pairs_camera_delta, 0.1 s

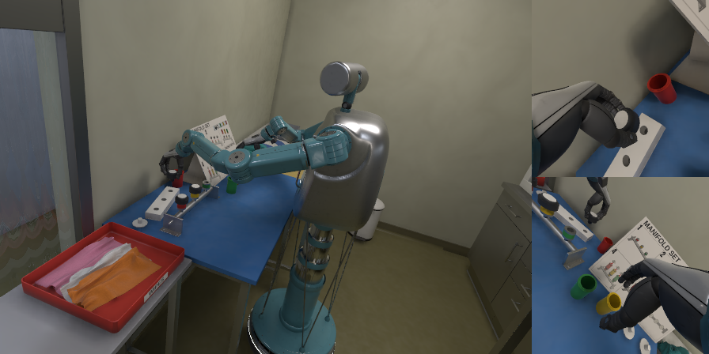R -88 -89 1498, -23 88 42, -96 -27 4, 75, tips 15 2 124, 21 92 125, 4 92 125. L -405 -16 1330, -19 88 42, 88 35 -32, 43, tips 15 -15 125, 21 -73 125, 4 -72 125. Base. Camera 724, 17 -89 -41

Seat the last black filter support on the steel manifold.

R: position x=+0 y=+0 z=+0 thumb thumb_x=+0 thumb_y=+0 thumb_z=+0 index index_x=+0 index_y=+0 index_z=+0 middle middle_x=+0 middle_y=+0 middle_z=+0 | L: position x=+16 y=-15 z=-7 rotation rx=-0.1 ry=+0.1 rz=+0.0 grip=-15 thumb thumb_x=+1 thumb_y=-19 thumb_z=-3 index index_x=-1 index_y=+12 index_z=-2 middle middle_x=+1 middle_y=+6 middle_z=-1 | base forward=+0 left=+0 turn_left=+0.0
